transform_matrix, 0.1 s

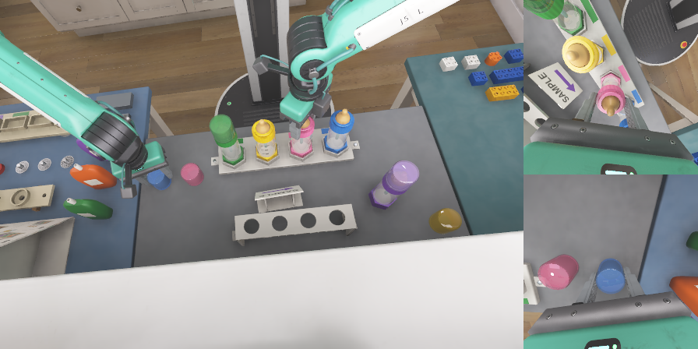R 488 -326 26, 0 0 -100, 26 -96 0, 46. L 454 51 136, -1 -1 -100, -75 66 0, 51. Base. Camera 792 -22 672, -39 -5 -92, 9 99 -9
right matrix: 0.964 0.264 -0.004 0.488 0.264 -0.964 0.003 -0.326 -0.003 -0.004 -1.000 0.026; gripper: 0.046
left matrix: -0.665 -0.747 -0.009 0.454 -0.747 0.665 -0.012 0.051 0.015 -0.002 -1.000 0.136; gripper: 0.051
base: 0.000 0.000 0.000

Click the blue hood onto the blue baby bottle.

right gripper: 0.040
left matrix: -0.952 -0.306 0.002 0.454 -0.306 0.952 -0.007 0.051 0.000 -0.007 -1.000 0.133; gripper: 0.045
base: 0.000 0.000 0.001
